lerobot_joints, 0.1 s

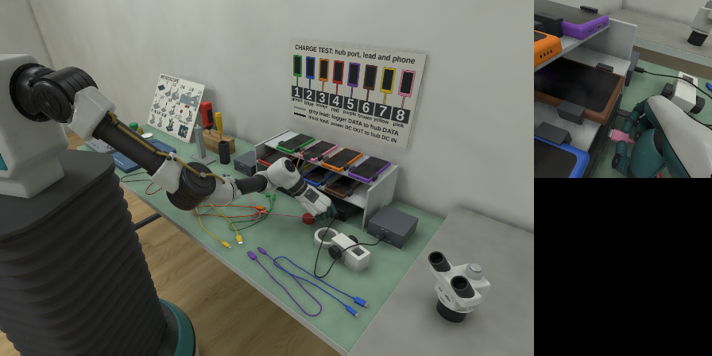R joints 4 45 58 2 -60 126, 335 -733 768, 38 -21 -90, -50 -87 -1, 4, tips 17 33 106, 18 59 108, 7 45 62, -10 44 56, -22 42 51. Torso joints 359. Base. Camera -531 -786 1442, 82 24 -52, 26 -97 -4
{"j1.pos": 4.2, "j2.pos": 45.1, "j3.pos": 58.0, "j4.pos": 1.5, "j5.pos": -59.6, "j6.pos": 126.1, "grip.pos": 4, "thumb_x.pos": 17.1, "thumb_y.pos": 32.9, "thumb_z.pos": 106.5, "index_x.pos": 18.1, "index_y.pos": 59.4, "index_z.pos": 108.0, "middle_x.pos": 6.6, "middle_y.pos": 44.8, "middle_z.pos": 62.3, "ring_x.pos": -10.2, "ring_y.pos": 43.7, "ring_z.pos": 55.6, "little_x.pos": -21.8, "little_y.pos": 41.8, "little_z.pos": 50.7, "t1.pos": 358.8, "forward.pos": 0.0, "left.pos": 0.0, "turn_left.pos": 0.0}

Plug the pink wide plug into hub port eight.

{"j1.pos": 7.2, "j2.pos": 44.2, "j3.pos": 55.3, "j4.pos": 0.3, "j5.pos": -59.6, "j6.pos": 125.7, "grip.pos": 0, "thumb_x.pos": 20.3, "thumb_y.pos": 50.7, "thumb_z.pos": 95.5, "index_x.pos": 22.1, "index_y.pos": 42.2, "index_z.pos": 96.8, "middle_x.pos": 6.6, "middle_y.pos": 44.8, "middle_z.pos": 62.2, "ring_x.pos": -10.3, "ring_y.pos": 43.8, "ring_z.pos": 55.2, "little_x.pos": -21.3, "little_y.pos": 41.8, "little_z.pos": 51.0, "t1.pos": 358.8, "forward.pos": 0.1, "left.pos": -0.1, "turn_left.pos": 0.0}
